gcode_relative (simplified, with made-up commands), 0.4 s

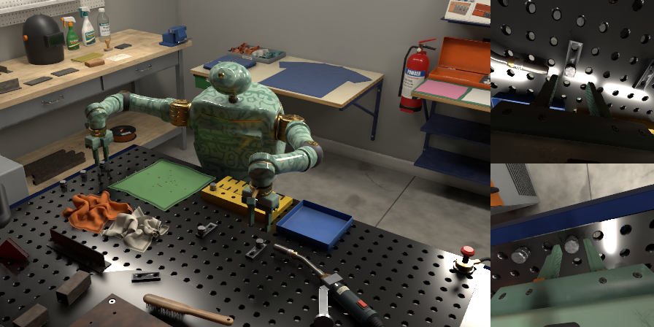R 356 -511 33, 0 -1 -100, -97 26 0, 39. L 673 280 97, 0 -1 -100, -27 -96 1, 50. Base. Camera 1964 664 1026, -84 -28 -47, -32 95 1

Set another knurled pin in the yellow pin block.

T1 G91 G1 X-0.3 Y0.4 Z-13.8
